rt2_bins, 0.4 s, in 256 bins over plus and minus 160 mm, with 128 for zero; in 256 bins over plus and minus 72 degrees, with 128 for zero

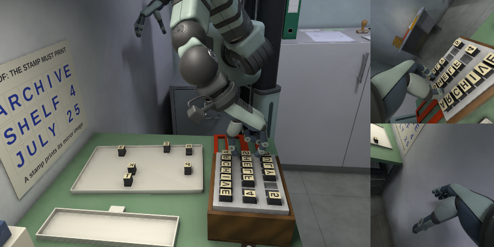R 282 -139 251, 0 0 -100, 100 0 0, 81, tips 13 -10 103, 18 89 104, 3 90 105, -11 90 102. L 275 515 108, -1 -4 -100, 87 -49 1, 20, tips 13 -17 104, 13 -61 105, 6 -37 56, -9 -35 51. Base. Camera 547 906 425, -30 -83 -47, -93 37 -5

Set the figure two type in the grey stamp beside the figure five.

0 128 128 128 128 128 128 0 128 128 128 128 128 128 128 128 128 128 128 128 148 85 135 129 128 93 192 128 126 128 128 129 128 127 128 130 128 128 130 128 128 128
